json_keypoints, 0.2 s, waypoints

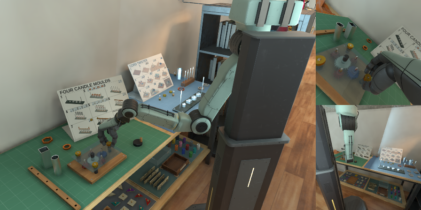R 143 605 77, 1 0 -100, 57 82 0, 26, tips 20 34 148, 31 79 150, 7 79 150, -13 50 70. Base. Camera -835 509 821, 87 -13 -47, -14 -99 3
{"arm": {"points": [141.9, 605.6, 197.1, 129.4, 586.4, 77.1, 155.9, 624.2, 77.1], "thumb": [20.2, 33.9, 148.4], "index": [30.5, 79.1, 150.1], "middle": [7.4, 79.0, 149.6], "ring": [-13.3, 49.7, 70.1]}, "base": [0.0, 0.0, 0.000]}

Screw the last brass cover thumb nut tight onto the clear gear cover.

{"arm": {"points": [143.2, 605.4, 196.1, 135.8, 583.0, 76.1, 151.3, 627.4, 76.1], "thumb": [19.8, 33.1, 148.5], "index": [30.5, 79.0, 150.2], "middle": [8.4, 79.4, 149.6], "ring": [-13.4, 47.8, 77.0]}}
